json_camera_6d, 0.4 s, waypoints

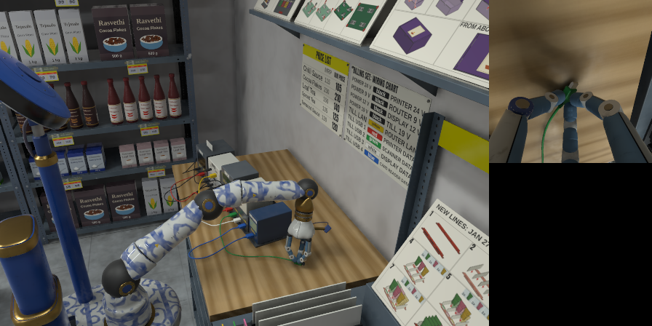R 184 329 1334, -8 96 26, -41 20 -89, 6, tips 0 -17 147, 7 4 147, -7 4 147. Base. Camera 1790, -2 -89 -46
{"arm": {"position": [0.184, 0.329, 1.334], "rotation": [0.907, 0.179, -0.381, -0.413, 0.203, -0.888], "gripper": 0.006, "thumb": [0.000, -0.017, 0.147], "index": [0.007, 0.004, 0.147], "middle": [-0.007, 0.004, 0.147]}, "base": [0.000, 0.000, 0.000]}

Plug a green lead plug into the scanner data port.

{"arm": {"position": [0.187, 0.329, 1.341], "rotation": [0.907, 0.185, -0.378, -0.410, 0.188, -0.893], "gripper": 0.004, "thumb": [0.000, -0.015, 0.146], "index": [0.006, 0.003, 0.146], "middle": [-0.006, 0.003, 0.146]}, "base": [0.000, 0.000, 0.000]}
